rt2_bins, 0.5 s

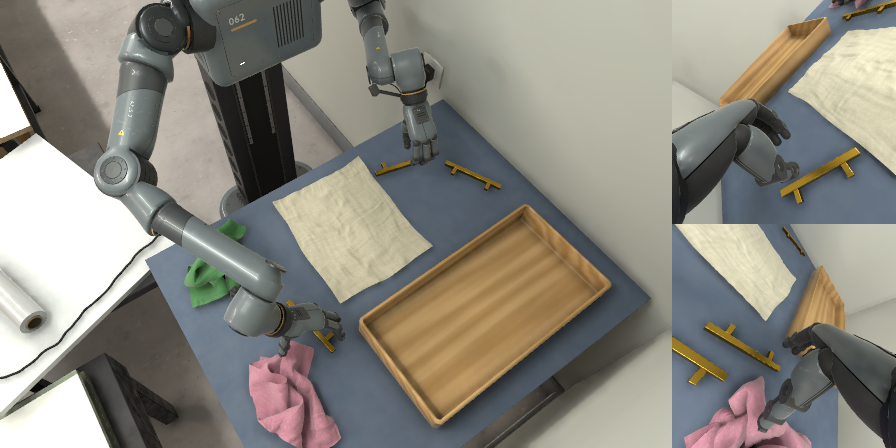R 661 -245 874, 25 -9 -96, 4 100 -9, 96, tips 17 -13 122, 29 106 123, 6 107 125, -18 107 121. L 394 228 890, 0 0 -100, -98 19 0, 36, tips 17 -20 123, 26 -73 124, 6 -73 125, -15 -73 121. Base. Camera 984 -365 1938, -43 26 -87, 54 84 -1

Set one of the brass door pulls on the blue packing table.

0 100 143 145 141 167 159 0 128 128 128 128 128 128 128 128 128 128 128 128 128 128 128 128 128 128 158 128 128 128 128 128 128 128 128 128 128 128 128 128 128 128
